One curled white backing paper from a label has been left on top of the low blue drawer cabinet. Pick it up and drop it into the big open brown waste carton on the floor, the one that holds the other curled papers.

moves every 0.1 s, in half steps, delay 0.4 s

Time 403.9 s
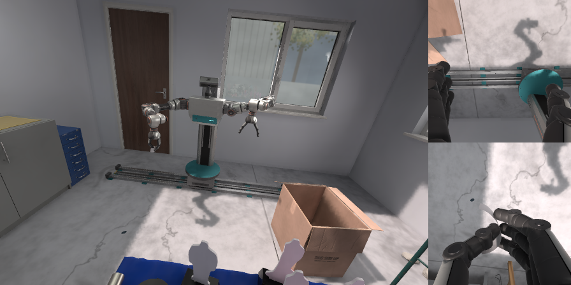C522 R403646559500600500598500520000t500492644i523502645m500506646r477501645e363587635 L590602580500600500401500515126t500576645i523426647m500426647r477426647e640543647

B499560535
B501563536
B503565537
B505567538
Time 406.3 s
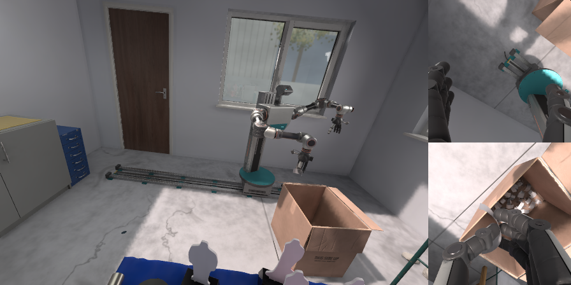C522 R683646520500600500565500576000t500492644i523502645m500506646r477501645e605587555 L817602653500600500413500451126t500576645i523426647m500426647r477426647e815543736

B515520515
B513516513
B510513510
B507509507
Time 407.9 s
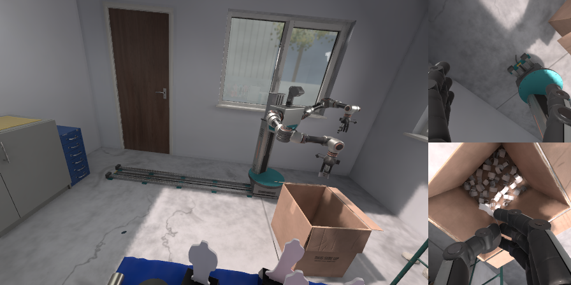C522 R724653519501600498557501582000t500492644i523502645m500506646r477501645e642591548 L844602667500600500418500442126t500576645i523426647m500426647r477426647e834543749

R499606487487500494500e501546513
R499606490488500492500e499550516
R499606494488500492500e503552517
R498604496488500492500e507552519
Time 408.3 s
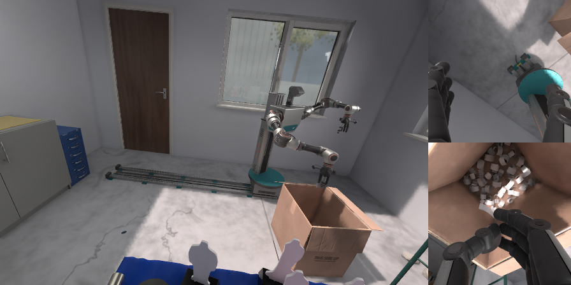C522 R723675514505599491557505582000t500492644i523502645m500506646r477501645e642601550 L844602666500600500418500442126t500576645i523426647m500426647r477426647e834543749

R499588497490500493500e507546519
R500568500492500494500e506536516
R499536502
R502510501
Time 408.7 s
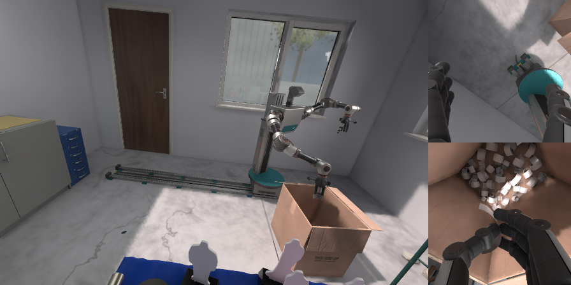C522 R723699512510598483557508581000t500492644i523502645m500506646r477501645e643612554 L844602666500600500418500442126t500576645i523426647m500426647r477426647e834543749

hold
hold
R500498500t500503499m500493497
R500494500t500501500m500497499
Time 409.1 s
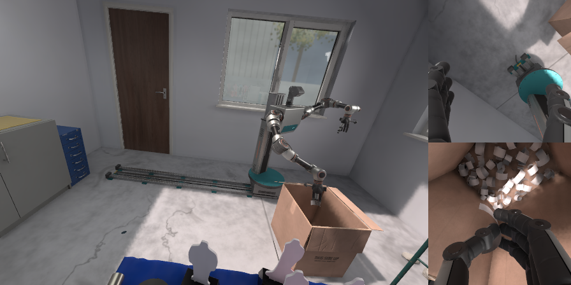C522 R723708512512597479558510581000t500492644i523502645m500506646r477501645e644617556 L844602666500600500418500442126t500576645i523426647m500426647r477426647e834543749

R500490500t500499500i500501500m500501500r500501500
R500490500t500499500i500502500m500501500r500502500
R500482500t500498500i500503500m500502500r500503500
R500472500t500497500i500503500m500502499r500503500
R500454500t500494500i500508501m500505500r500508501
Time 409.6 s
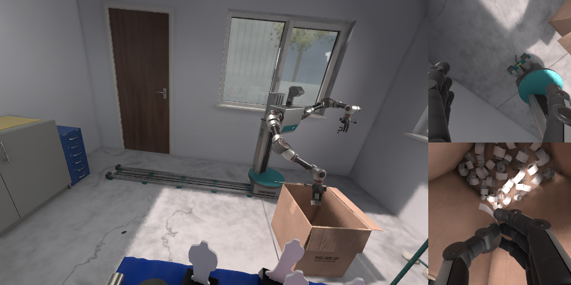C522 R723707512512597479558510581000t500492644i523502645m500507647r477501645e644617556 L844602666500600500418500442126t500576645i523426647m500426647r477426647e834543749

R499436502t500488500i500514501m500511500r500514501
R498422506t500484500i500519501m500515500r500519501
R497410508t500481500i500520501m500518500r500521501
R497406515t500480501i500520501m500519500r500521501
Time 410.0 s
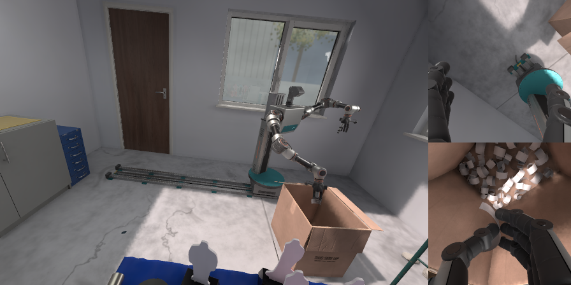C522 R723702512512597479558510581002t500489644i523505645m500509646r477504645e642614555 L844602666500600500418500442126t500576645i523426647m500426647r477426647e834543749

R496408521t500484500i500516500m500515500r500516500e477454487
R496422521t500490500r500510500
R497442519
R499470509
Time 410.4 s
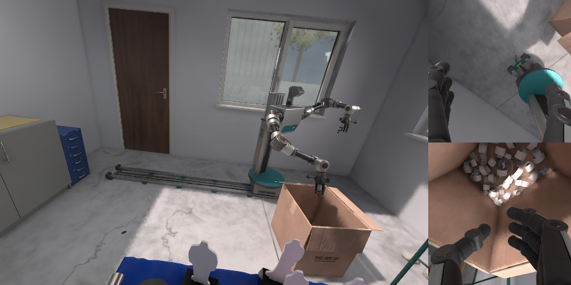C522 R723683514513597479558510581035t500473645i523525647m500526647r477525646e636605552 L844602666500600500418500442126t500576645i523426647m500426647r477426647e834543749

R499492502
hold
hold
hold
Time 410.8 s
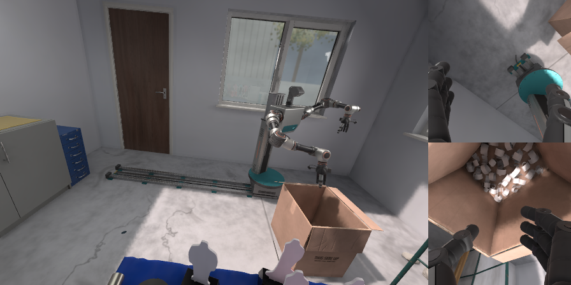C522 R722668518513597479558510581059t500461645i523538646m500537647r477537646e632599551 L844602667500600500418500442126t500576645i523426647m500426647r477426647e834543749

hold
hold
hold
hold
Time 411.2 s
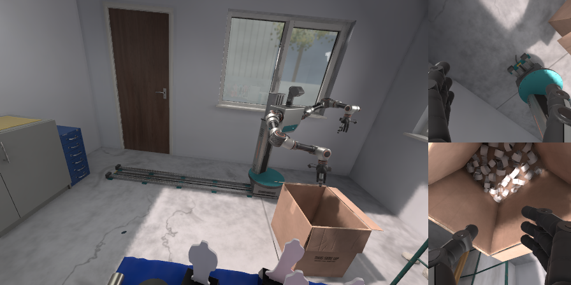C522 R722668518512597479558510581059t500460645i523538646m500538647r477537646e632599551 L844602666500600500418500442126t500576645i523426647m500426647r477426647e834543749

hold
hold
hold
hold
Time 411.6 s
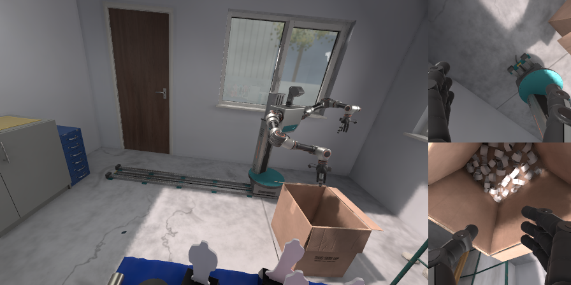C522 R722668518512597479558510581059t500460645i523538646m500538647r477537646e632599551 L844602666500600500418500442126t500576645i523426647m500426647r477426647e834543749

done
